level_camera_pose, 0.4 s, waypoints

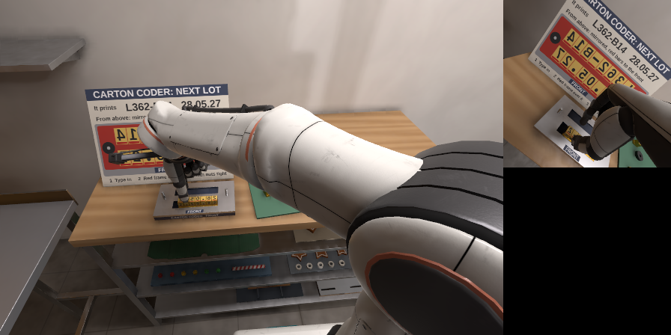R -182 517 471, 4 100 -8, -18 8 98, 17, tips 29 33 177, 30 81 178, 9 62 105, -14 57 94, -31 56 87. Base. Camera 593, 0 68 73, 100 0 0
R455629368504600492482508598017t500500500i500500500m500500500r500500500l500500500 B500500500

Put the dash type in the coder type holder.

R487624384503600493488507599017m500499500
